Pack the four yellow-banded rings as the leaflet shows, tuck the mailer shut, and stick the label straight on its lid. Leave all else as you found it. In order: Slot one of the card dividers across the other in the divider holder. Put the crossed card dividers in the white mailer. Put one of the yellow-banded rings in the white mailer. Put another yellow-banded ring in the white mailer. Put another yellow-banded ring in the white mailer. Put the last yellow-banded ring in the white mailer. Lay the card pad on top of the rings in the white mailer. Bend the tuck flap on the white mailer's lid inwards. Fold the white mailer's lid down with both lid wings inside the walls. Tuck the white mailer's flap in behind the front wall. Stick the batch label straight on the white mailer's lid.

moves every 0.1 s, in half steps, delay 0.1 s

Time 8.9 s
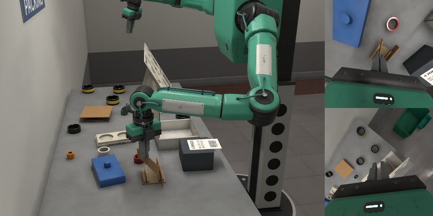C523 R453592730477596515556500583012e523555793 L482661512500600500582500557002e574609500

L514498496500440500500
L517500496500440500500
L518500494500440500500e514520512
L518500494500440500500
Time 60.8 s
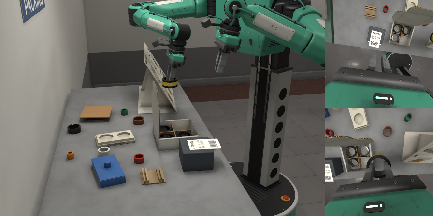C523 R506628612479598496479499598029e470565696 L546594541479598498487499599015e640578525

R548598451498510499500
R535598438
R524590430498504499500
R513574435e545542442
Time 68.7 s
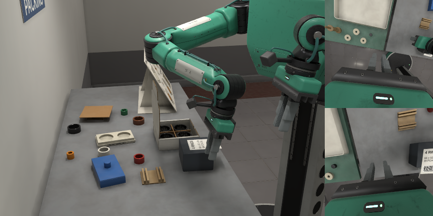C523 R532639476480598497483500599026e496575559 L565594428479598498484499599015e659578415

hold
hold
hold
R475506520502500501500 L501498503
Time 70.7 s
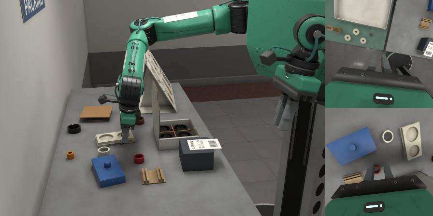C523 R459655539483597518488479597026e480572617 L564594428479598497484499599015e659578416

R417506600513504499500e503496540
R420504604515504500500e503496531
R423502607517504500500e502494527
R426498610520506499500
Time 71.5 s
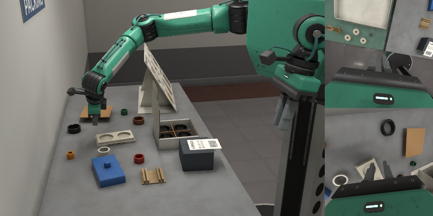C523 R426656585487589544494455589026e481570632 L564594428479598497484499599015e659578416

R465502624539510499500e498512484
R481520617546512497500e499528465
R493534603551512497500
R502546570546512497500
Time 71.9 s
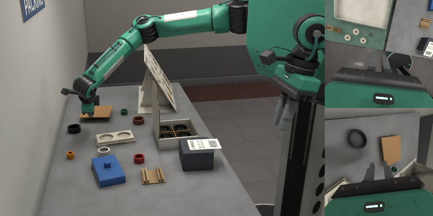C523 R418659614495570571499429570026e481575627 L564594429479598497484499599015e659578416

R505548536538508498500
R506532513522504498500
hold
hold
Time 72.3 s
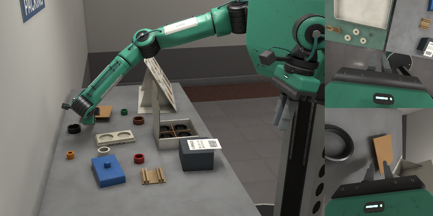C523 R418667622501553585500415553026e482584617 L564594428479598497484499599015e659578416

hold
hold
hold
R503498497
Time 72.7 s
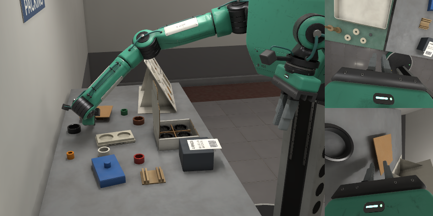C523 R418667622500553585500415553026e482585617 L564594429479598497484499599015e659578416

R503498497
hold
hold
hold
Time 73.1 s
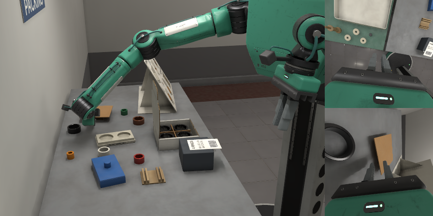C523 R418667621500553585500415553026e482585616 L564594428479598497484499599015e659578416

R497512518
R493524534
R495522539500498500500
R499512534
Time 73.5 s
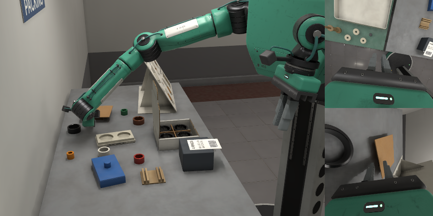C523 R417671626500553585500415553026e483587616 L564594428479598497484499599015e659578416

R502504533
R502500527
R501498518
R503496510
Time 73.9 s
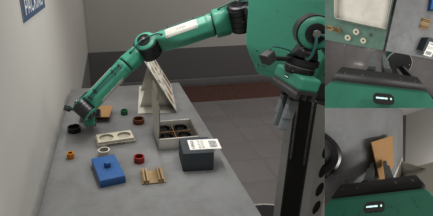C523 R417672632500553585500415553026e484588620 L564594429479598497484499599015e659578416

R502486505
R503472503504500501500
R503464503508500501500
R502462505513500501500
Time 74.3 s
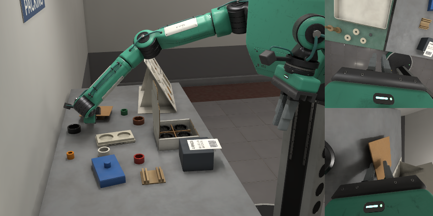C523 R417669633499551586500414551026e483586623 L564594428479598497484499599015e659578416

R502464505515500500500e495494481
R502472505515502500500
R501480503511500500500
R503488503506500500500
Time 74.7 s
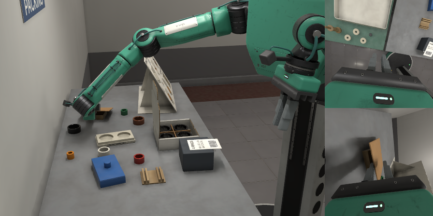C523 R417663634500542591500409542026e482583621 L564594428479598497484499599015e659578416

hold
hold
R502498501500500500474
hold
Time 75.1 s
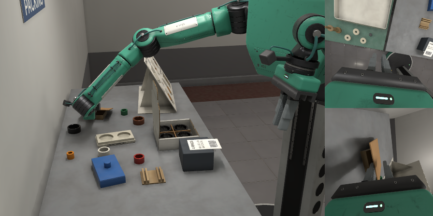C523 R417662634500541591500409541025e482583621 L564594429479598497484499599015e659578416

hold
hold
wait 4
R504496501
hold
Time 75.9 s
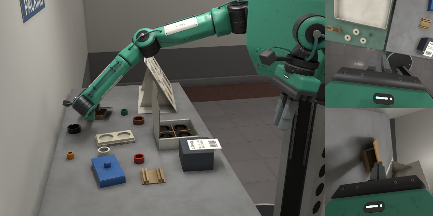C523 R417662634500540591500409540002e482583621 L564594428479598497484499599015e659578416

hold
hold
R504474501
R502448494500498500500
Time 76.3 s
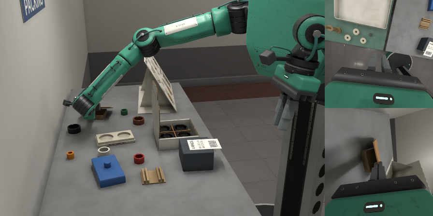C523 R417662634500541591500409541002e482583621 L564594428479598497484499599015e659578416

R501432460500484500500
R502430419500470500500
R502432397502462501500e490446487
R504434394502462501500e491452479
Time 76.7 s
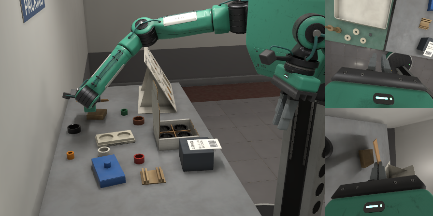C523 R417648622486541590494409541002e481573626 L564594429479598497484499599015e659578416

R507436391502460501500e493456475
R512440390500460500500e494462476
R516444390500458500500e495464470
R520446392499458502500e497466469 Le498498499
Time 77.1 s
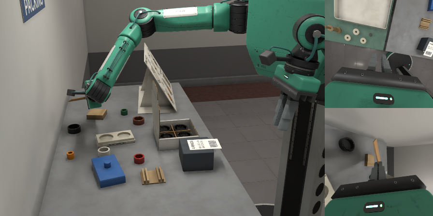C523 R418634596456540580481408536002e479561622 L564594428479598497484499599015e659578416

R523450389501456503500e496468466
R528454388502454501500e499470465 Le494502500
R532456388500454500500e499472465
R538460390500454500500e501470466
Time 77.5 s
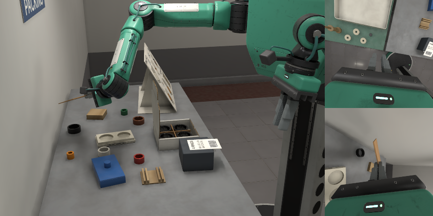C523 R423625574434539564472408528002e479555617 L564594428479598497484499599015e659577415

R543462392499452502500e502470464
R551464393500452500500
R557466396500450500500
R562470400499448502500e503474475
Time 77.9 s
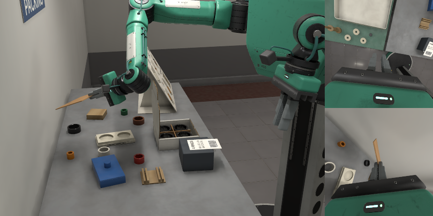C523 R432617550416539537465408517002e479548611 L564594428479598497484499599015e659578415

R570470407499448502500e504470478
R577468415502448501500e504470484
R584466426502446501500
R591462435500444500500e500494522
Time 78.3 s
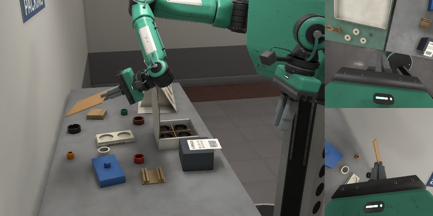C523 R448610530408538503462408502002e480542607 L564594428479598497484499599015e659578415

R597458451500444500500
R599452469500446500500
R600442488500446500500
R597436505500450500500e509462568
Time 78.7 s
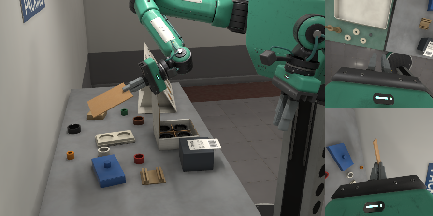C523 R468601520414538466465408486002e480539613 L564594428479598497484499599015e659578415

R581440518498460499500e514466568
R558450521498472499500e512474561
R531472515500484500500
hold
